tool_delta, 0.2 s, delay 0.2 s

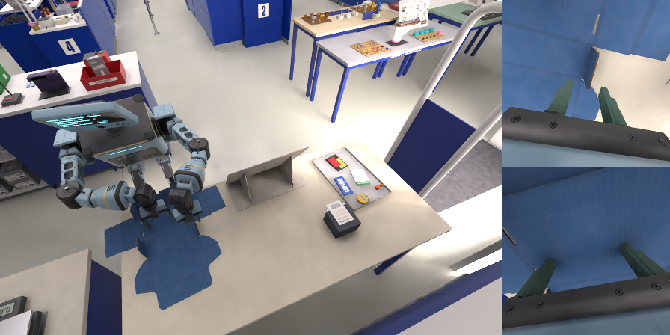R -512 1049 548, 8 98 -16, 90 0 44, 110. L -316 964 499, 1 100 0, 90 -1 44, 44. Base. Camera 1065, -4 76 65, 100 5 0

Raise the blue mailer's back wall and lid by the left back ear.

R503499515500501500501 L499499522500500500497 B500500500
